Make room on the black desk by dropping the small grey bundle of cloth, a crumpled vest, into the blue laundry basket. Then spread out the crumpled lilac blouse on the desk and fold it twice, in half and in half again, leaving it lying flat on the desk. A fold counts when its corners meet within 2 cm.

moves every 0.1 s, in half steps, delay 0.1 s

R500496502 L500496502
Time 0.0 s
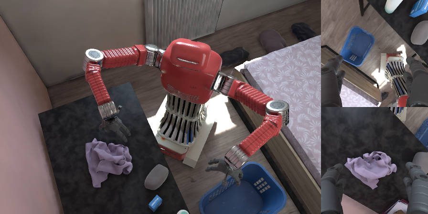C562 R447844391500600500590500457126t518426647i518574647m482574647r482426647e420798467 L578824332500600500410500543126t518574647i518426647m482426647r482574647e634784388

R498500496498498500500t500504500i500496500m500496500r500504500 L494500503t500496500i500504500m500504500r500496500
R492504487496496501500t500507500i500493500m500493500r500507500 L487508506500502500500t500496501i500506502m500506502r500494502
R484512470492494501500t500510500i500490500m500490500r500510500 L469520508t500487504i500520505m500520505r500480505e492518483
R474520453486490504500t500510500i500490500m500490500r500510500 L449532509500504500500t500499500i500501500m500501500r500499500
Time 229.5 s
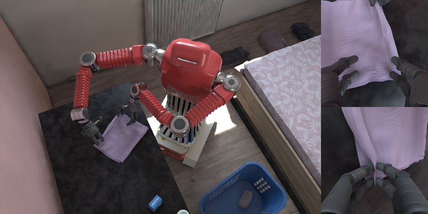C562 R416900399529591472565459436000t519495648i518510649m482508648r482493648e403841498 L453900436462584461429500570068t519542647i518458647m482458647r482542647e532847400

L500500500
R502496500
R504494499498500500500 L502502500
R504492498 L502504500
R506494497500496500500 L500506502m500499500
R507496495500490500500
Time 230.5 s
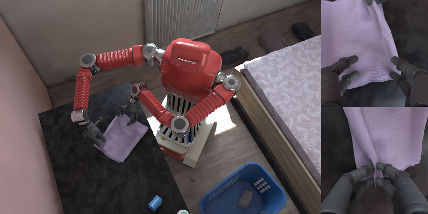C562 R418899397532591474571459443000t519495648i518510649m482508648r482493648e404842495 L453900436462584461429500570068t519542647i518458647m482458646r482542646e532848400

hold
R500498502500498500500
R500496502
hold
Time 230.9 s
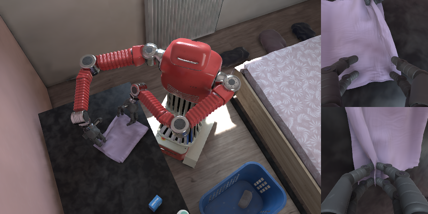C562 R419899397533591476573459446000t519495648i518510649m482508648r482493648e404842493 L453900436462584461429500570068t519542647i518458647m482458646r482542646e532848400

Lm500499501
R500498500
R500500500500500502500 Lr500501501
R500502502502500504500 L500504500
R500504502502500504500 L500498498
R500506500503500506500 L499486496
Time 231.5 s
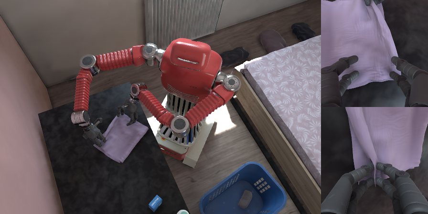C562 R419900397531592477574461445000t519495648i518510649m482508648r482493648e404842493 L453900436462584461429500570068t519542647i518458647m482458646r482542647e532847400

R500508500505500507500 L499474496498498500500
R500506502505500505500 L499468496
R500506502503500506500 L499468496r500499500
R500506502502500504500 L499476496m500501500
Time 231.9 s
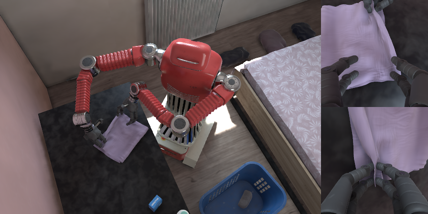C562 R419901397528594479575465444000t519495648i518510649m482508648r482493648e404842491 L453895435462584460428500569068t519542647i518458647m482457647r482543647e532844399

R500504502 L500482498
R500502502502500502500
R500502502
hold
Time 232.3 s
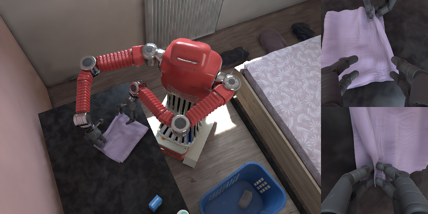C562 R419902397526594480576467444000t519495648i518510649m482508648r482493648e404842491 L452892434462584460428500569068t519542647i518458647m482457647r482543647e532843399

hold
hold
L499498490502500500500t500498500i500502500m500501500r500499500
L495498474504498499500t500495500i500505500m500505500r500495500
L492498451506496501500t500492500i500509500m500508500r500492500
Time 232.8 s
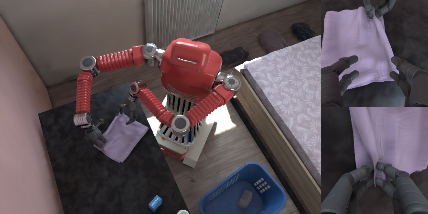C562 R419902397526595480576467444000t519495648i518510649m482508648r482493648e404842490 L452892432462584461428500569066t519541647i518458647m482458647r482542647e533843397

L489496433506496501500t500490500i500511500m500511500r500489500
L488496423508496503500t500489500i500512500m500512500r500488500
L487496417508494503500t500488500i500512500m500512500r500488500
L489498419508494503500t500488500i500512500m500512500r500488500
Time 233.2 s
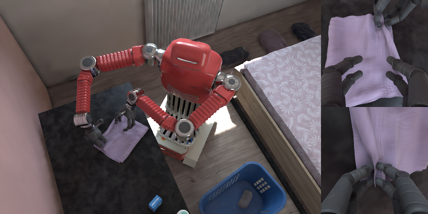C562 R419902397526595480576467444000t519495648i518510649m482508648r482493648e404842490 L449892418463586465425495567042t519529647i518471647m482470647r482530647e539844391

L487498417510496503500t500489500i500512500m500512500r500488500e527510476
L487498419510496503500t500494500i500511500m500512500r500488500e524512481
L487496417508494503500t500494500i500506500m500506500r500493500
L487496419508494503500t500499499i500502499m500502499r500497499
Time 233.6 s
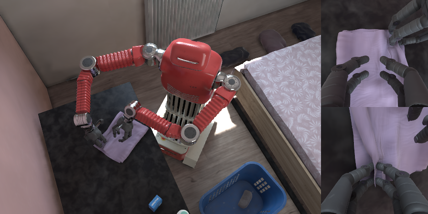C562 R419902397526595480576468444000t519495648i518510649m482508648r482493648e404842490 L446892399463588470423489563017t519517647i518484647m482484647r482517647e545845386

L488496423508496503500t500493498i500508497m500509497r500491497
L489502433506496501500t500498500i500502500m500502500r500498500
L487504447504496501500t500497499i500504498m500505498r500495498
L486508474502498502500t500493498i500511496m500511496r500489496
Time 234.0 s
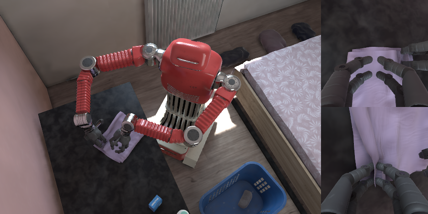C562 R419902397526595480576468444000t519495648i518510649m482508648r482493648e404842490 L443893383463589474421484559007t519512646i518489646m482489646r482511646e546845385

L487512490t500501501i500498501m500498501r500502501
L488516498r500505502
L488516500m500494502
L488516502
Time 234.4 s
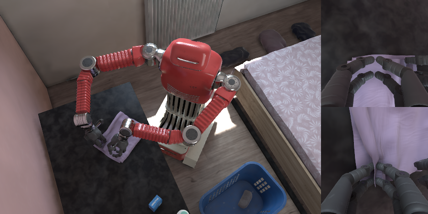C562 R419902397526595480576467444000t519495648i518510649m482508648r482493648e404842490 L441896381462589474421483559005t519512646i518490645m482490646r482510646e544846387

L488514502
L490510501
L494506501
hold
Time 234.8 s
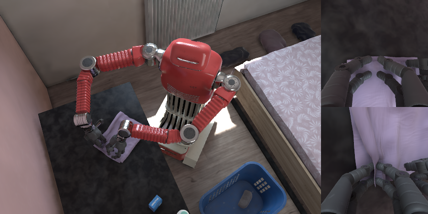C562 R419902397526595480576467444000t519495648i518510649m482508648r482493648e404842490 L438899381462589474421483559010t519513647i518487646m482487646r482513647e542848389

L500498502
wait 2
R500504502 L500500500
hold
L504500499
L510500497m500500501
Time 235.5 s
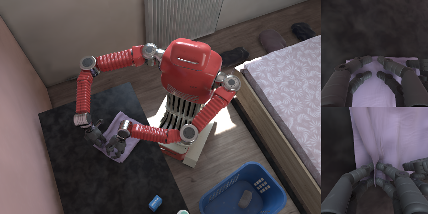C562 R419902397526595480576467444000t519495648i518510649m482508648r482493648e404842490 L438900380462589474421483559010t519513647i518487646m482487646r482513647e542848389

R500504502 L511498493
L511498493m500498501
L511498493
L511498493m500497501
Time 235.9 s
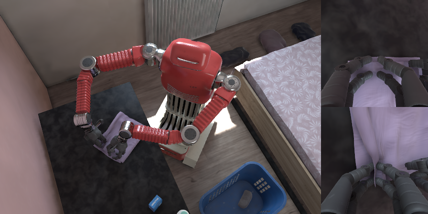C562 R419902397526595480576467444000t519495648i518510649m482508648r482493648e404842490 L440900379462589474421483559010t519513647i518487646m482489646r482513647e545848387

L511498494m500496502
L509498495
hold
Lm500495501
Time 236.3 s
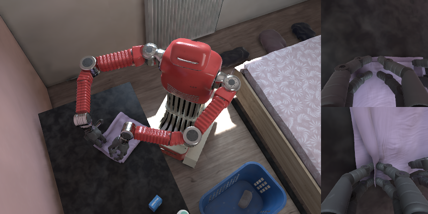C562 R419902397526595480576467444000t519495648i518510649m482508648r482493648e404842490 L442900378462589474421483559010t519513647i518487646m482489646r482513647e546848386

hold
hold
R501496504t500525485i500461475m500465477r500534477 L502498500m500495502
R499490504t500508493i500481488m500484489r500515489 Lm500495502
R497486504t500488498i500506496m500508497r500491497
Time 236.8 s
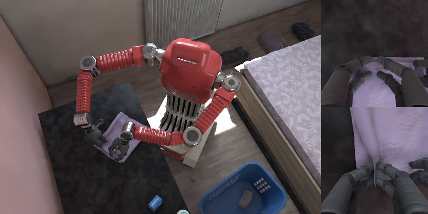C562 R419902397526595480576468444000t519495648i518510649m482508648r482493648e404842490 L442900378462589474421483559010t519513647i518487646m482488646r482513647e546848386

R495486505t500480499i500516498m500517499r500482499e498490502 Lm500494502
R495490505t500479500i500519499m500520500r500480500e499490504
R495494505t500488500i500514501m500514501r500486501
R495496505t500497500i500505500m500505500r500495500
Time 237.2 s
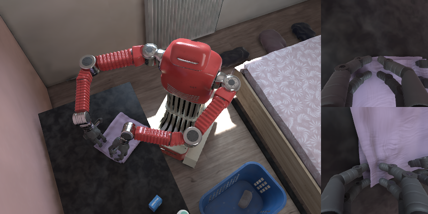C562 R418900398526595481576468444027t519477646i518520646m482521646r482479646e404840491 L442900377462589474421483559010t519513647i518487646m482487647r482513647e546848385

R495498505r500500501 Lm500496501
R495498505
R493496507t500501500
R491494509 Lm500497501
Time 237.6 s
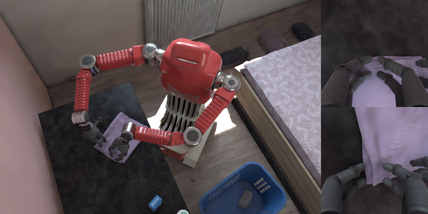C562 R416900398526595481576468444035t519474646i518526646m482526646r482474647e404840492 L442900377462589474421483559010t519513647i518487646m482486647r482513647e546848385

R487492512
R482488514
R474482517
R469472522
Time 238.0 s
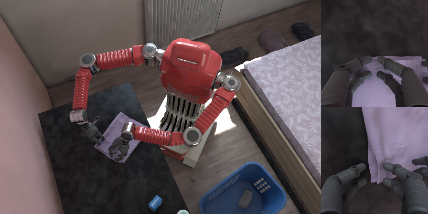C562 R413898401526595481576468444035t519475646i518526646m482526646r482475647e403840494 L442900377462589474421483559010t519513647i518487646m482486647r482513647e546848385

R465466527
R463462527
R469466522 Lm500498501
R482478514
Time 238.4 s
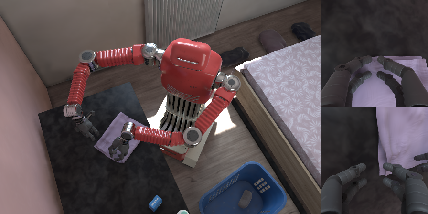C562 R405891406526595480576468444035t519475646i518526646m482526646r482475647e403837500 L442900377462589474421483559010t519513647i518487646m482486647r482513647e546848385

R495492507
hold
hold
L500492502t500503500i500497500m500494501r500503500
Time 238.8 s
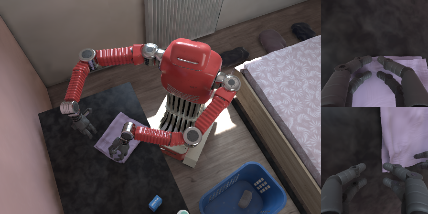C562 R403890408526595481576468444035t519475646i518526646m482526646r482475647e403837500 L443900377462589474421484559010t519513647i518487646m482487647r482513647e546848385

L500484502t500507500i500493500m500490501r500507500
L502468502t500510500i500490500m500485501r500510500
L508454501t500511500i500489500m500489500r500511500
L523448505t500511500i500488500m500491499r500512500
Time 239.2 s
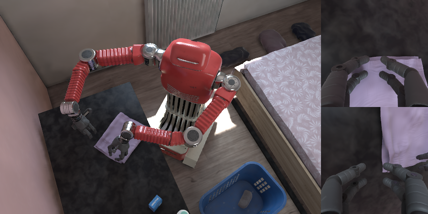C562 R403890408526595481576468444035t519475646i518526646m482526646r482475647e403837500 L443894377462589474421484559029t519523647i518478647m482474648r482522647e547845384

L541448509498502502500t500511500i500488500m500492499r500512500
L566456512496502502500t500511500i500488500m500491499r500512500
L585462515494502503500i500491500m500492500r500509500
L595466520494502503500
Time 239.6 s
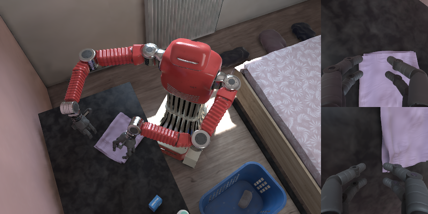C562 R403890408526595481576468444035t519475646i518526646m482526646r482475647e403837500 L456885380460587472422484560055t519536647i518465647m482464647r482535647e559842376

L604466521494504503500
L601468519494504501500e583498469
L601468519494502501500
L604468521492502501500
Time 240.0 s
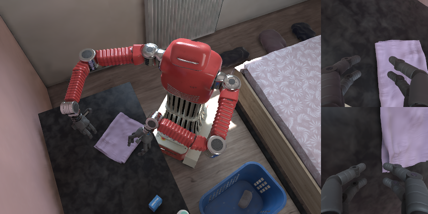C562 R403890408526595481576468444035t519475646i518526646m482526646r482475647e403837500 L479878384457585469424485563059t519537647i518463647m482462647r482537647e578841369

L601468519492504503500
L589472517
L576476514496502501500
L554482511496502501500
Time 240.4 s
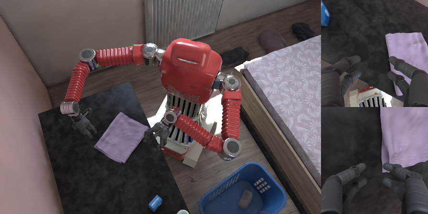C562 R403890408526595481576468444035t519475646i518526646m482526646r482475647e403837500 L498872387455582466425486565059t519537647i518463647m482462647r482538647e594839366

L533488508
L517494504
L506496503
hold
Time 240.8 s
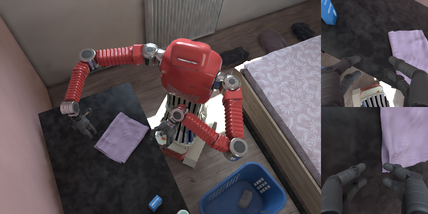C562 R403890408526595481576468444035t519475646i518526646m482526646r482475647e403837500 L503871388455582465426487566059t519537647i518463647m482462647r482538647e598838366

hold
R504492512t500498500i500502500m500502500r500497499 Lt500502500i500499500m500499500r500501500
R508488527t500494500i500506500m500505500r500494499 Lt500505500i500495500m500495500r500505500
R514482549t500491501i500509501m500509501r500491500 Lt500508500i500492500m500492500r500508500
R521476568t500489500i500511500m500511500r500489500 Lt500510500i500489500m500490500r500511500
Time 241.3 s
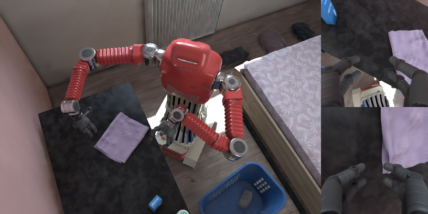C562 R404889410526595481576468444039t519473646i518527646m482527646r482473646e402837503 L503871388455582466426487566062t519539647i518461647m482461647r482539647e598838366

R527470583t500489500i500511500m500512500r500488500 Lt500511500i500488500m500489500r500512500
R530468595t500489500i500512500m500512500r500488500
R531466601t500489500i500512500m500512500r500488500
R531466601t500489500i500512500m500512500r500488500
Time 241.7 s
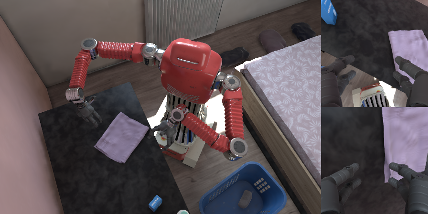C562 R410882430525595480576468444069t519457647i518542647m482542647r482458646e404834526 L503871388455582466426487566088t519552647i518448647m482448647r482552647e598838366

R531466601500498498500t500491500i500509500m500509500r500491500
R531466601
R529466599e536494590
R529468597e543502585
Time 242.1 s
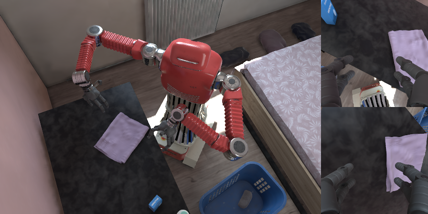C562 R416876449526594480576467444088t519447647i518552647m482552647r482448647e410831542 L503871388455582466426487566089t519553647i518447647m482448647r482553647e598838366

R527470587
R524474578
R517480554
R510488533 L500498500
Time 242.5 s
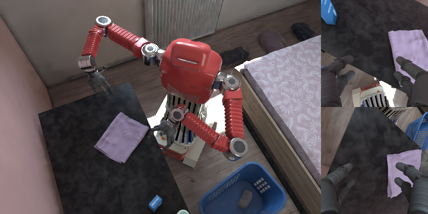C562 R423870470526594480576467444090t519447647i518553647m482553647r482447647e421831561 L503871388455582465426487566089t519553647i518447647m482448647r482553647e598838366

R504494516
hold
hold
hold
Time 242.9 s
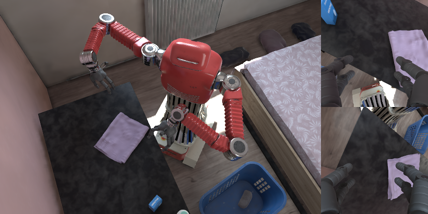C562 R424869472526594480576467444090t519447647i518553647m482553647r482447647e422831563 L503871388455582465426487566089t519553647i518447647m482448647r482553647e598838366

hold
hold
hold
hold
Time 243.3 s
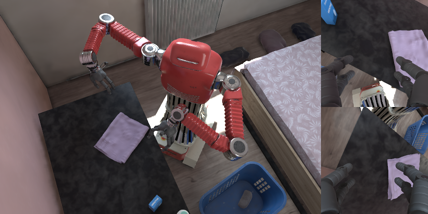C562 R424869472526594480576467444090t519447647i518553647m482553647r482447647e422831563 L503871388455582465426487566089t519553647i518447647m482448647r482553647e598838366

hold
hold
hold
hold
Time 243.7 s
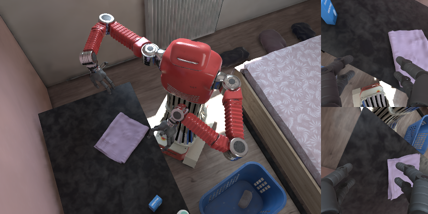C562 R424869472526594480576467444090t519447647i518553647m482553647r482447647e422831563 L503871388455582465426487566089t519553647i518447647m482448647r482553647e598838366

done
